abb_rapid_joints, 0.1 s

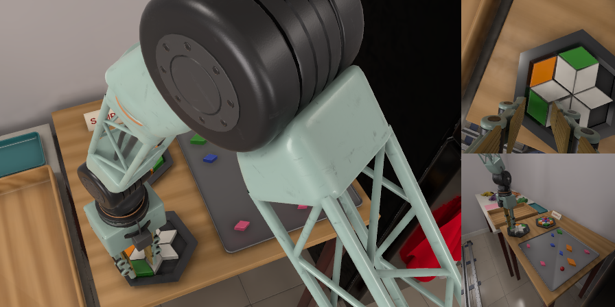R joints -27 38 117 0 25 11, 632 307 56, 0 0 -100, 27 -96 0, 40. Torso joints 149. Camera 184 319 1026, 53 -25 -81, -38 -92 4
MoveAbsJ [-27.0,38.0,116.9,0.1,25.1,11.3], vmax, fine, tool0;
g_MoveTo 39.7;
Set_torso [148.8];

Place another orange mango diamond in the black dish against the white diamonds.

MoveAbsJ [-25.3,37.3,116.6,0.1,26.2,7.1], vmax, fine, tool0;
